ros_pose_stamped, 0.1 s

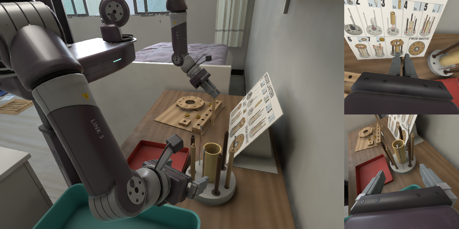R 508 -108 226, 5 82 -57, 100 -7 -1, 94. L 414 361 224, 76 3 -64, 3 -100 0, 13. Base. Camera 666 -402 598, -46 72 -52, 86 51 -4
right_pose: {position: {x: 0.5075, y: -0.1085, z: 0.2256}, orientation: {x: -0.649, y: -0.603, z: -0.336, w: 0.319}}
right_gripper: {position: 0.0940}
left_pose: {position: {x: 0.4138, y: 0.3610, z: 0.2243}, orientation: {x: -0.906, y: -0.015, z: -0.422, w: 0.008}}
left_gripper: {position: 0.0126}
base: {forward: 0.0000, left: 0.0000, turn_left: 0.000}

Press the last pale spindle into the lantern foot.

right_pose: {position: {x: 0.5074, y: -0.1082, z: 0.2258}, orientation: {x: -0.649, y: -0.603, z: -0.336, w: 0.319}}
left_pose: {position: {x: 0.4334, y: 0.3090, z: 0.2209}, orientation: {x: -0.905, y: 0.052, z: -0.421, w: -0.028}}
left_gripper: {position: 0.0000}
